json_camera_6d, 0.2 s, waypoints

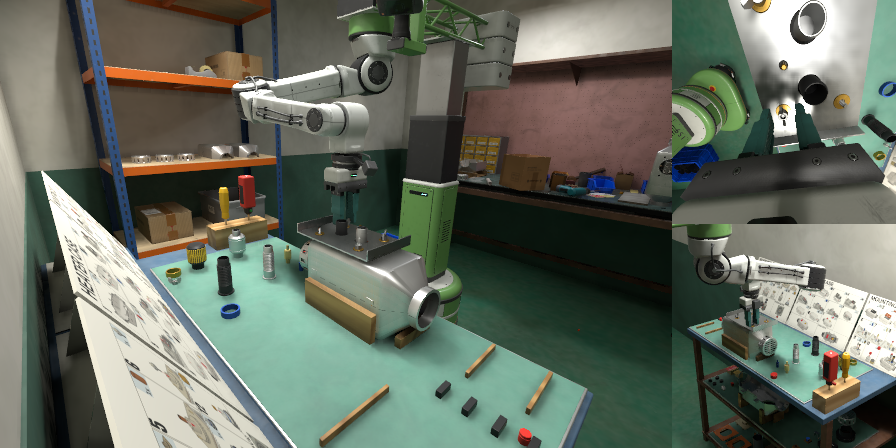R 21 -12 768, -2 95 30, -73 19 -65, 32. Base. Camera 407, 2 -95 -30
{"arm": {"position": [0.021, -0.012, 0.768], "rotation": [0.678, 0.234, -0.697, -0.735, 0.191, -0.651], "gripper": 0.032}, "base": [0.000, 0.000, 0.000]}

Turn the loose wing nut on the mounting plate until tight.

{"arm": {"position": [0.019, -0.020, 0.770], "rotation": [0.678, 0.235, -0.697, -0.735, 0.188, -0.651], "gripper": 0.032}, "base": [0.000, 0.000, 0.000]}
